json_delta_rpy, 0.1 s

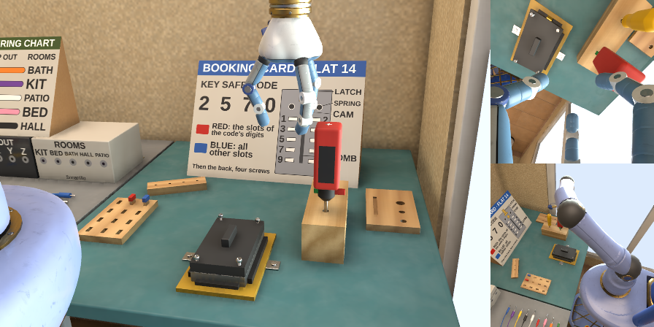R 423 -302 1007, 0 1 -100, 2 -100 -1, 64, tips 0 -40 146, 34 20 146, -34 20 146. Base. Camera -249 -402 1197, 90 23 -36, 24 -97 -4

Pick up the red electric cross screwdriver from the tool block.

{"arm": {"position": {"x": 12.3, "y": -17.4, "z": 0.0}}}
